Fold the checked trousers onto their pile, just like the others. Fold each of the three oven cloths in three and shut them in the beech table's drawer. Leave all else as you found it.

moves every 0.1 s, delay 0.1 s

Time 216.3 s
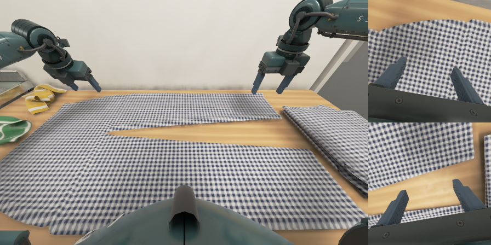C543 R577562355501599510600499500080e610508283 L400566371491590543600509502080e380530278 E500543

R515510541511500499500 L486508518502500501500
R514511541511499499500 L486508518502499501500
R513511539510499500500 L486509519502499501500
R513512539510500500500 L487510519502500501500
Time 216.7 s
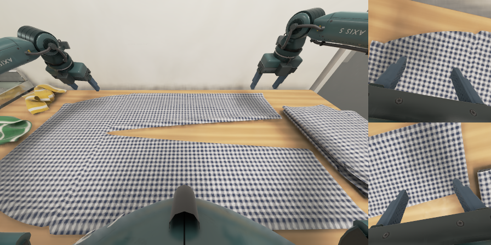C543 R584566373502597525600498500080e608513288 L393569379489589545599511503080e383531282 E500543

R512514538510500500500 L488511518502500502500
R511516537509500500500e487513516 L489513518502500502500
R511521538509500500500 L489518519502500501500
R510525537509500500500 L489522519502499501500
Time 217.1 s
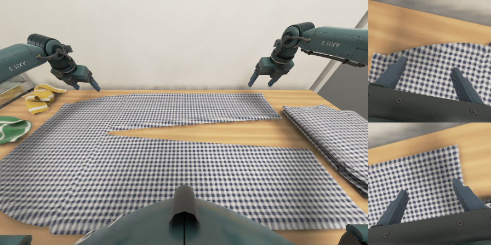C543 R589572389502593538600498500080e603519295 L388574387487587547599513503080e387533287 E500543

R508529536508500500500 L490524519502499502500
R507529533508501500500 L492524518502500502500
R505524527506501500500 L493520514
R504517519505500500500 L495514510501500501500
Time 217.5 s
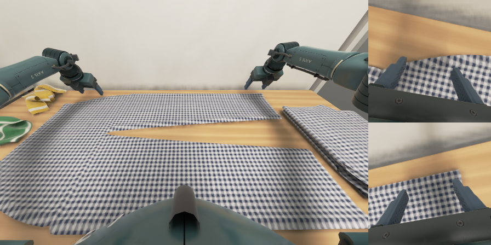C543 R593583404502587548600498500080e594529302 L383584395485586549599515504080e393538293 E500543

R501509510 L498506505
hold
hold
hold
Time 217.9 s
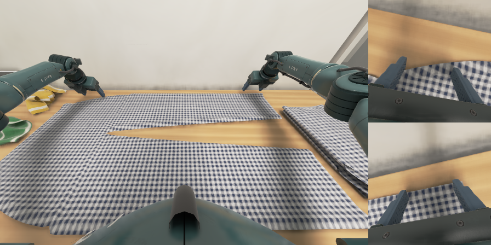C543 R594588409502585552600497500080e589535306 L382588398484585550599516504080e396540296 E500543

L500500500
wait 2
L500501499501497499500
R500502499 L500502499501494497500
R500503499 L499503499501491496500
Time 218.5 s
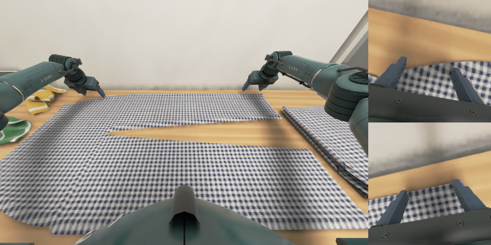C543 R594588409502585552600497500080e589535306 L382588398484585550599515506080e395540295 E500543

R500504499500500501500 L500504499501490496500
R500504498 L500504498502489496500
R500504498 L500504498502488495500
R501503499500500501500 L499504498502489495500
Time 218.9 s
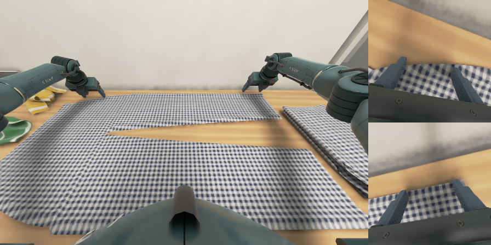C543 R594590408501585552600498500080e590535305 L382589397482585549598509520080e395541295 E500543

R501503499 L500504498501489495500
R500503499 L500503498501491496500
R500502499500499500500 L501502499501494497500
hold
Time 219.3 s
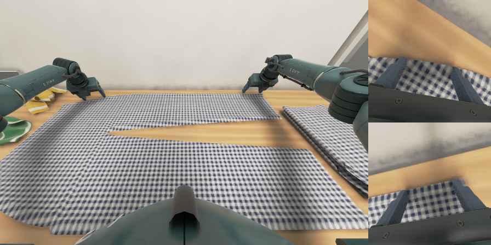C543 R594591408501585552600499500080e591536305 L382591396480585548593501536080e395541295 E500543

hold
hold
L500501500
R499502500 L500502500
R499503500 L500503500
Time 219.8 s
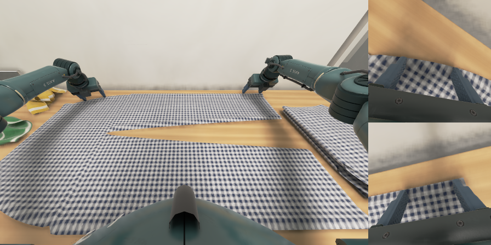C543 R595591408500585552600499501080e592536305 L382591396480585548593500538080e395541295 E500543

R500504500 L500504500
R500504500 L500504500
R500504500500500501500 L500504500
R500503500 L500503500
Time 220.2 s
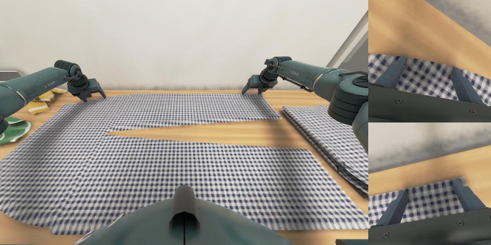C543 R594593408500585552600499501080e591537305 L382593396480585548593500538080e395542295 E500543

R500503500 L500504500
R499504501 L500506500
R500500500 L500500500
hold
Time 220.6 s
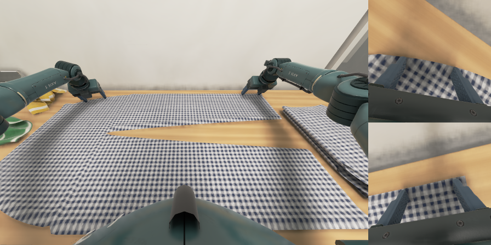C543 R594594408499585552600500501080e591538305 L382593396480585549593500538080e395542295 E500543

hold
R500500500 L500501500
hold
hold
hold
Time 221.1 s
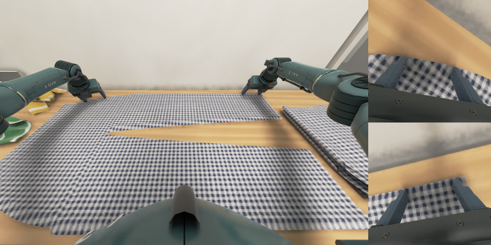C543 R594593408499585552600500501080e591537305 L382593396480585549593500538080e395542295 E500543

R500502500 L500502500
R500503500 L500503500
R500504500 L500504500
R500504500
R499504500 L500505500
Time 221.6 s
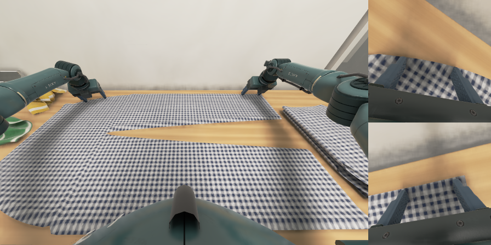C543 R594594408499585552600500501080e591538305 L382593396480585549593500538080e395542295 E500543

R500505500
R500506500
R499506500499500500493 L500505500499500500493
R498506500 L501506500
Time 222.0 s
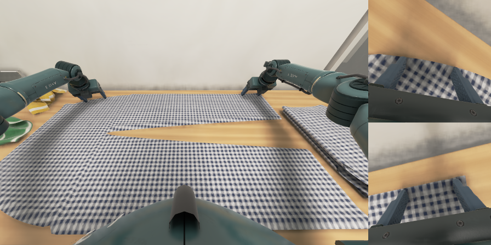C543 R594595408500585553600500501080e591538305 L382593397480585549593500538080e395542295 E500543

R496506500499500501490 L503506501500500500490
R495506500 L503506502
R495506500499500500494 L503506502499500499494
R494506500 L504506502
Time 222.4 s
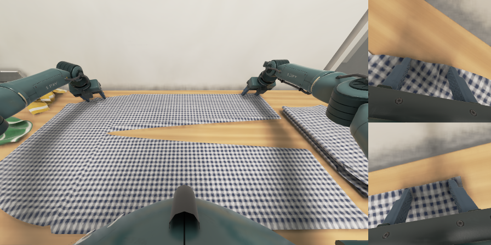C543 R594595408500585553600500500066e591538305 L383593397480585549593500538067e395542295 E500543

R494506500499500501493 L503506502499500500493
R494506500 L504506503
R495506500499500501494 L504505503499500500493
R494506500 L505505503
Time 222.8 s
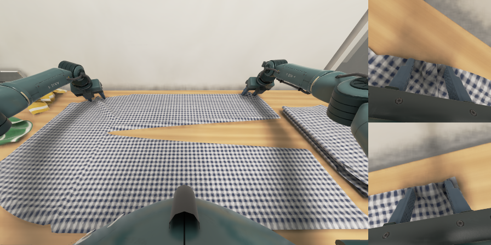C543 R592595408500585553600500500054e591538305 L384593397480585549593501538054e396542296 E500543

R494506500499499500493 L504506502500500499493
R494506500 L505506502500500499500
R495506500499500501493 L503505502499500500494
R494506500 L505506503
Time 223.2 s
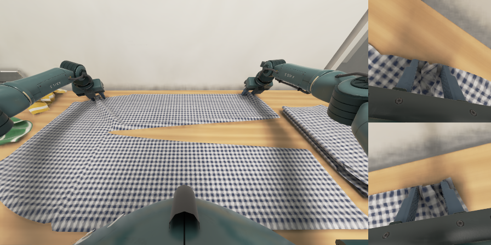C543 R590595408500585553600499501041e591537305 L385593398480585549593500538041e396542296 E500543

R495506500499500500494 L504506503499500500493
R494506500 L505506502
R494506500499500500493 L504506502500500499494
R494506500 L505506502500500499500
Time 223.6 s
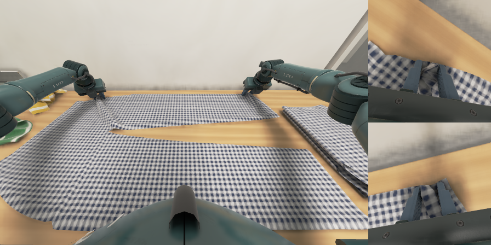C543 R589595408500585553600499500029e591537305 L387593399480585549593501538028e397542297 E500543

R496506500499500501494 L504506502499500500493
R494506500 L505506503
R495506500499499500492 L504506502499500499492
R494506500499499500492 L505506503499500499492
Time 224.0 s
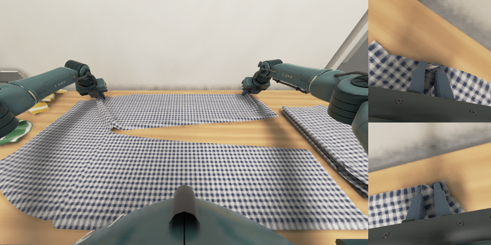C543 R587595408500585553600500500016e591536305 L388593399480585549593501538016e398542298 E500543

R495506500 L505506503
hold
L502506501500500500495
hold
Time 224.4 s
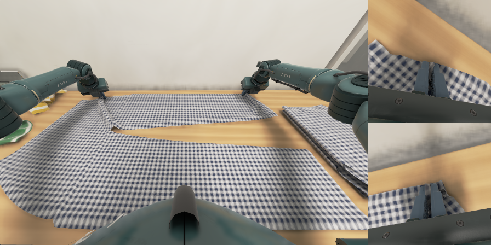C543 R586595408500585553600500500007e591536305 L390593400480585549593500538007e399542299 E500543

L501505501
hold
hold
R498501499 L501500500
R497494498500500500500 L501495498500500499500
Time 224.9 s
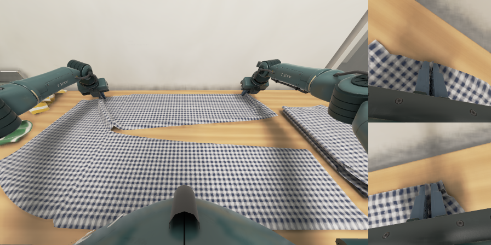C543 R586595408500585553600500500007e591536305 L390593400480585549593500538004e399542298 E500543

R498485497501500500500 L501487497502500499500
R499476495502500500495 L500480495503500500500
R500474493503500500500 L500478494503500500500
R500477492503500500500 L501480493503500500500
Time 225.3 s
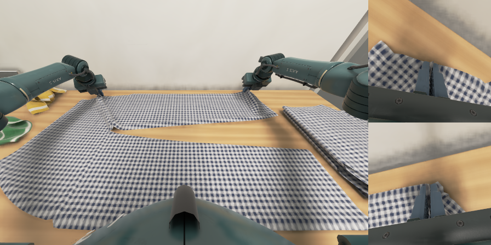C543 R585588406500584555600500500005e594532303 L390587398480584551593499538004e396540295 E500543

R500479491503500500500 L501481492503500500500
R499479491503500500500 L501482492503500500500
R499479490503500500500 L501482491503500499500
R500480489503500500500 L500482490503500500500
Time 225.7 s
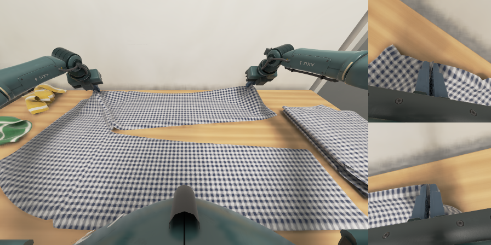C543 R585579402500581559600500500005e600525298 L391579394480581555593497538004e390537291 E500543

R501480487503500500500 L500483488503500500500
R500480487503500500500 L500484487503500500500
R500481486503500500500 L500483486503500500500
R500481485503500500500 L500484486503500500500
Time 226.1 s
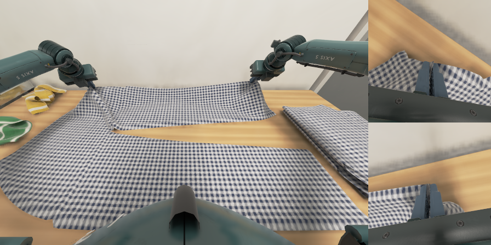C543 R584570397500578562600500501005e606520292 L391572389480578559593496537004e385535285 E500543

R501482483503500500500 L500484485503500500500
R501482482503500500500e513489482 L500485483503500500500
R500483481503500500500 L500485482503500500500
R500483481503500500500 L500485482503500500500
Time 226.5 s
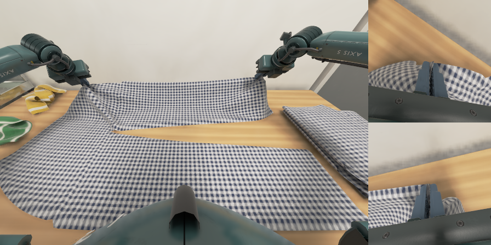C543 R584562389499575566600500501005e612516285 L391565382480576562593494537004e380534278 E500543

R501484480503500500500 L500486481503500500500
R501484479503500500500 L500487480503500500500
R501485478503500499500 L499487479503500499500
R501486478503500499500 L499487479503500499500
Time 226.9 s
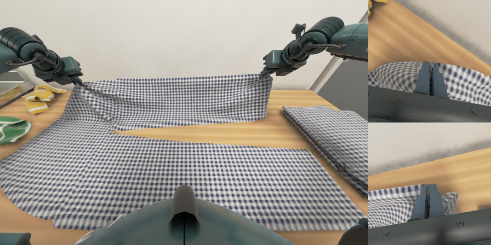C543 R584556380499572570600500501005e618514277 L391559374480572566593492537004e375533270 E500543

R500490482502500500500 L500491483502500500500
R500493487501501500500 L500494488
R500497494 L500497494
R501499498500500500500
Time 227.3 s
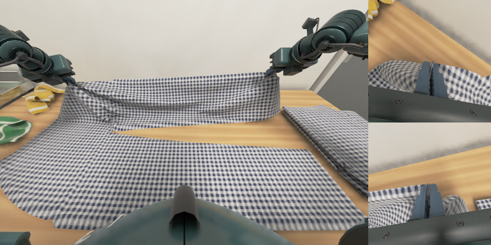C543 R584552374500570572600500500005e622514270 L391555367480571568593491537004e372534264 E500543

L500500500501500500500
R500500500
hold
hold
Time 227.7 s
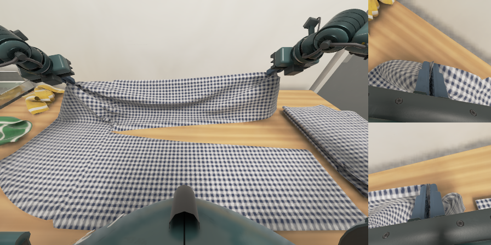C543 R584552373499570571600500501005e623515270 L391555367480570568593491537004e372534263 E500543

hold
B498500500
B491501500
B479502500
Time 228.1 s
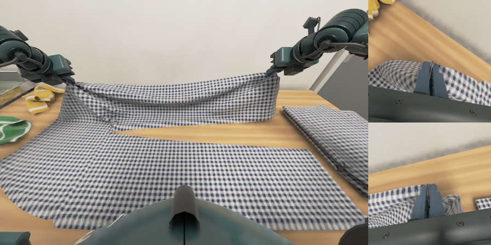C544 R584552373499570571600500501005e623514270 L391555367480570568593491537004e372534263 E500543

B466503501
B454504501
B445505501
B439506501
